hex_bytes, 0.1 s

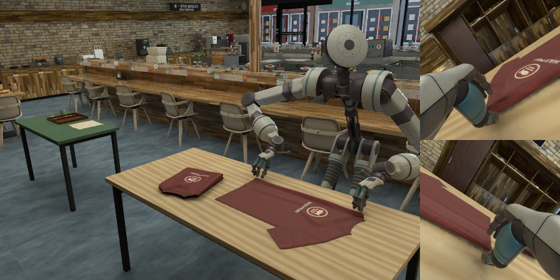R 275 865 2001, -35 87 -35, -62 -49 -61, 45, tips 21 25 153, 30 91 154, 6 90 155. L 705 865 1562, -35 87 -34, 63 49 61, 45, tips 22 -25 153, 30 -90 154, 6 -90 154. Base. Camera 909, -1 30 95, 100 4 0

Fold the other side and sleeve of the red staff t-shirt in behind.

80A7FD7C383D7F37FA9F280080080080080080080080080080280A7C57BE7F2806A04800800800800800800800800800800800800
